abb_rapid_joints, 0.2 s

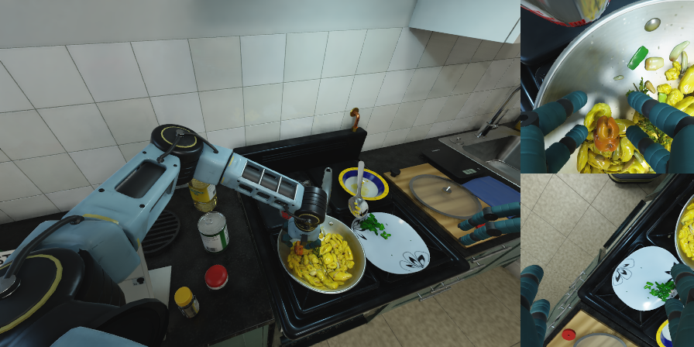R joints 133 33 -136 86 -53 77 124, 526 -218 318, 0 0 -100, 0 100 0, 112, tips 19 -66 131, 19 66 131, -19 66 131, -19 -66 131. L joints 87 34 -113 99 -110 68 8, 493 142 79, 20 9 -97, 42 -91 0, 36, tips 19 26 131, 19 -26 131, -19 -27 131, -19 27 131. Torso joints 859. Base. Head 33 41. Camera 126 46 661, 63 41 -66, 54 -84 0
T_ROB_R: MoveAbsJ [133.1,32.6,-135.8,85.7,-52.5,77.0,124.0], vmax, fine, tool0;
T_ROB_R: g_MoveTo 111.7;
T_ROB_R: Set_thumb [18.6,-65.9,131.1];
T_ROB_R: Set_index [18.6,65.7,131.2];
T_ROB_R: Set_middle [-18.6,65.7,131.2];
T_ROB_R: Set_ring [-18.6,-65.7,131.2];
T_ROB_L: MoveAbsJ [87.5,33.7,-112.8,99.2,-110.5,67.5,7.5], vmax, fine, tool0;
T_ROB_L: g_MoveTo 35.6;
T_ROB_L: Set_thumb [18.6,26.0,130.9];
T_ROB_L: Set_index [18.6,-25.8,131.0];
T_ROB_L: Set_middle [-18.6,-26.8,131.3];
T_ROB_L: Set_ring [-18.6,26.6,131.2];
Set_torso [858.9];
Set_base [0.0,0.0,0.0];
Set_head [33.0,40.9];

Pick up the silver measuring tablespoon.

T_ROB_R: MoveAbsJ [133.2,32.6,-135.8,85.8,-52.5,77.0,124.1], vmax, fine, tool0;
T_ROB_L: MoveAbsJ [89.7,35.0,-111.4,101.0,-107.9,69.7,6.4], vmax, fine, tool0;
T_ROB_L: g_MoveTo 36.2;
T_ROB_L: Set_thumb [18.6,25.8,131.2];
T_ROB_L: Set_index [18.6,-25.4,131.2];
T_ROB_L: Set_middle [-18.6,-27.1,131.0];
T_ROB_L: Set_ring [-18.6,26.5,131.3];
Set_head [32.9,40.9];
